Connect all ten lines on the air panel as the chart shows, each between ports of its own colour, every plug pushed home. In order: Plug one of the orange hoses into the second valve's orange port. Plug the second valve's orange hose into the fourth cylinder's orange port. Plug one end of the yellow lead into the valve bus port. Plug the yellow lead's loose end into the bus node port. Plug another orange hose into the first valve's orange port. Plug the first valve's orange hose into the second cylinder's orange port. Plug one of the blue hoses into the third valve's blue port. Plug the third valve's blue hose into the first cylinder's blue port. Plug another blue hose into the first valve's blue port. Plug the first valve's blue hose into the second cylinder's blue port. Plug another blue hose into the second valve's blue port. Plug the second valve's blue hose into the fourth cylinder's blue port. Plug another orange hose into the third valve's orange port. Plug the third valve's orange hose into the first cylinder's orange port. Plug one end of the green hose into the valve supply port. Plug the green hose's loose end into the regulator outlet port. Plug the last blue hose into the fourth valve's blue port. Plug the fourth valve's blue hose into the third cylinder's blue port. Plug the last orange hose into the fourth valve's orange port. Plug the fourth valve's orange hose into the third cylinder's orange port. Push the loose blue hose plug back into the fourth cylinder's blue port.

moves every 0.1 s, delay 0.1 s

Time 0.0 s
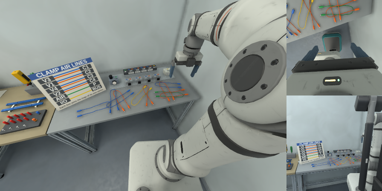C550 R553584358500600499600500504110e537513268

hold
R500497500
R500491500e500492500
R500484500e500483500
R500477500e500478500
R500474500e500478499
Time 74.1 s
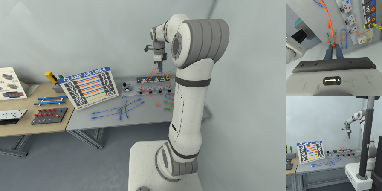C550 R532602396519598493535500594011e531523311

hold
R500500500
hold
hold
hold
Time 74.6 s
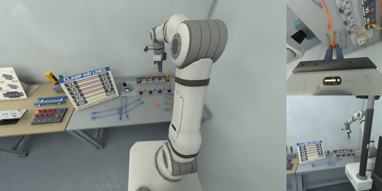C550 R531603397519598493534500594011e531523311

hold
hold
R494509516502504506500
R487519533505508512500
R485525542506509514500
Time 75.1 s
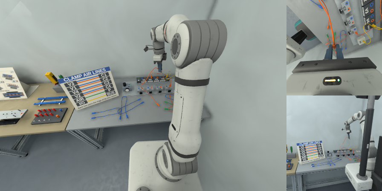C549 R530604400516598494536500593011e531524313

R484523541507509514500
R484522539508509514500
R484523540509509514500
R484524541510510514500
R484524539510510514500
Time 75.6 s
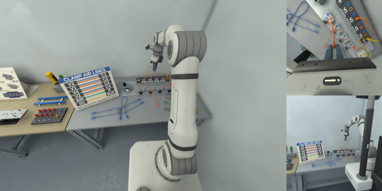C550 R522617421491599505551500586011e533534328

R484524539510509513500
R484524539510509513500
R484525539511510512500
R485526538512510512500
R485527537512509512500
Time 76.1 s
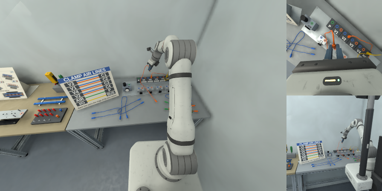C550 R513630441471593525566500575012e534543339

R485529536512509511500
R487531531512509510500
R490532525511508509500
R494530518508506506500
R496527512505504504500
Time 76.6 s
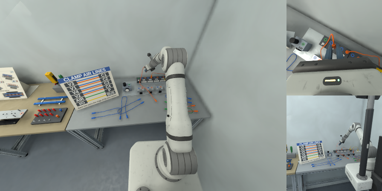C550 R506646458460579547577500564012e533555348

R497522507
R499518504
R499510503
hold
hold
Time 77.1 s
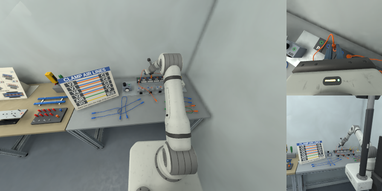C550 R505657462460575552579500561012e533562353

hold
hold
hold
R501511500502500501500
R501522500503500502500
R500523500
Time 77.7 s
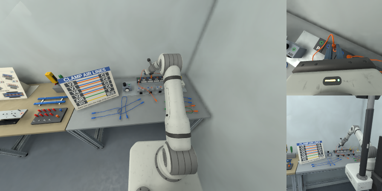C550 R505659463459574553579500561012e533563354

R500514500
R499507499
R500505499
R500506500
R500506500
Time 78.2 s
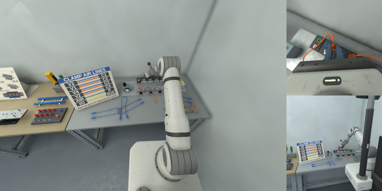C550 R505666462458573554579500561012e533567356

R500507500
R500510500
R500513500
R500517500
R500517500
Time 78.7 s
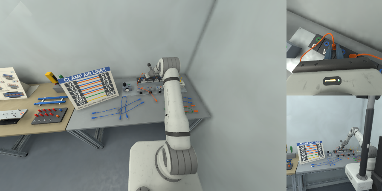C549 R505668463458572555579500561012e533569357

hold
R500506500
R500498500
R500497500
hold
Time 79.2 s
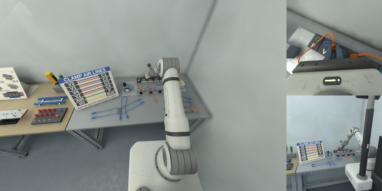C550 R505669462458573554579500561012e533569357

hold
R500498499
R500499499501500500510
hold
hold
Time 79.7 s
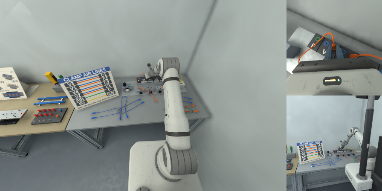C550 R505669462458573554579500561012e533569357

R501501500
R502499499
R507488491
R513475482499500500507
R518466473496502497500
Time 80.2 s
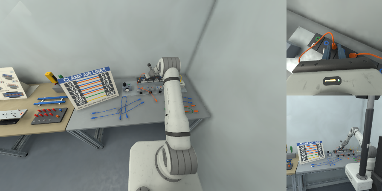C550 R506668461458573554579500561022e534567355

R521467467491504494500
R521476460487505491500
R520487456485505490500
R516498457484504490500
R514506460483504490500
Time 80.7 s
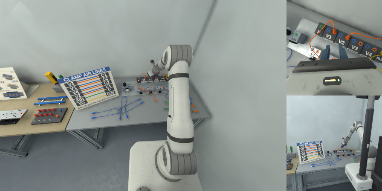C550 R516654443470585544583500556029e535548343

R512511463483503489500
R510512466483503489500
R509513468483503489500
R508513471483502490500
R508513472483502490500
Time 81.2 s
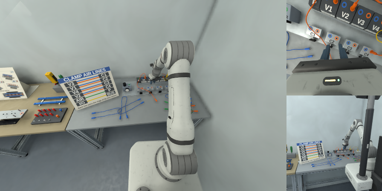C550 R522658424489598518586500551029e533544339

R507514473483502490500
R506513475483501490500
R506513477483501491500
R506513478483501491500
R505514478483501491500
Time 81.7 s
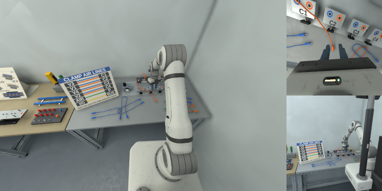C550 R526665410507599488587500549029e529549344

R505515480483501491500
R505517483483501491500
R503521488483501491500
R501522494484501491500
R500515498490500494500
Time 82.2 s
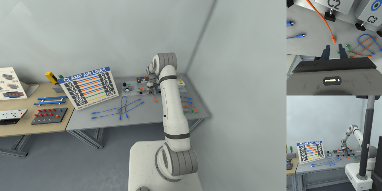C550 R529674401522588458588500547029e525563353

R500505499
R500499499500500500500
hold
R501501499
R504504493497499499500
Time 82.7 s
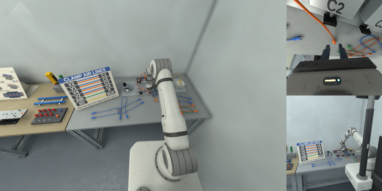C550 R529677400526583451588500547029e524570357

R507507487494497497500
R507511486494496496500
R506512489495497497500
R504512493496498498500
R502511497497499498500
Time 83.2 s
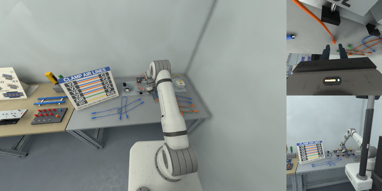C550 R532682395532578446586500551029e523574358

R500510499
R500508499
R500504500
hold
hold
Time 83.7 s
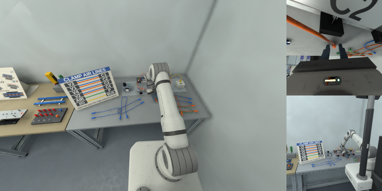C550 R532686394534575444586500552029e522578360

R500500500500500500471
hold
hold
hold
hold
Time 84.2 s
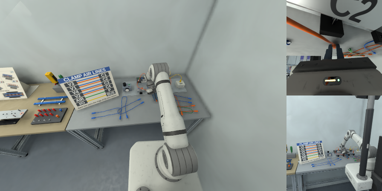C550 R532686394534575444586500552012e523578360

hold
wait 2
R499484503502500502500
R498468506505499503500
R497457508510499506500
R496455508514499509500
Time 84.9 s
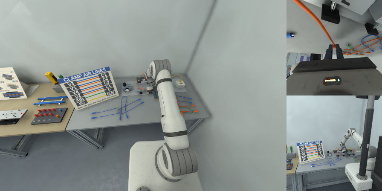C550 R531678396532579448585500552012e523572358

R497453510516499510500
R497453511517498510500
R496454513517498510500
R496455514516498511500
R497455514516499511500
